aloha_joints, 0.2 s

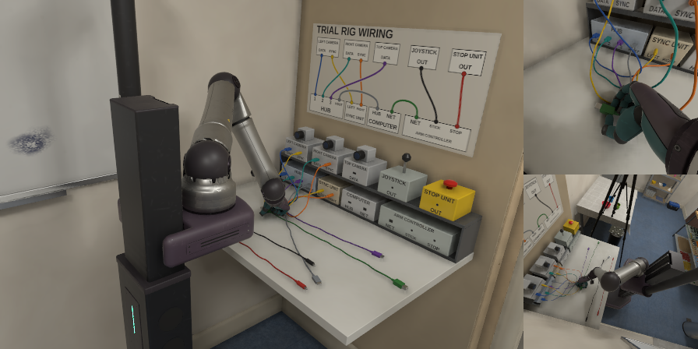R joints -48 68 -33 119 -29 -60 79, 457 222 -3, -7 51 -86, 99 13 0, 6, tips 18 32 106, 18 63 107, 6 43 74, -10 41 66, -22 39 60. Torso joints 722. Base. Camera -447 -806 683, 60 71 -36, 77 -64 4
[-0.844, 1.185, -0.571, 2.076, -0.511, -1.044, 1.387, 0.07, 0.018, 0.032, 0.106, 0.018, 0.063, 0.107, 0.006, 0.043, 0.074, -0.010, 0.041, 0.066, -0.022, 0.039, 0.060, 0.722, 0.000, 0.000, 0.000]

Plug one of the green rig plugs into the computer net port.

[-0.844, 1.188, -0.570, 2.075, -0.511, -1.043, 1.387, 0.04, 0.018, 0.032, 0.106, 0.019, 0.059, 0.107, 0.006, 0.044, 0.074, -0.010, 0.041, 0.066, -0.021, 0.039, 0.060, 0.722, 0.000, 0.000, 0.000]
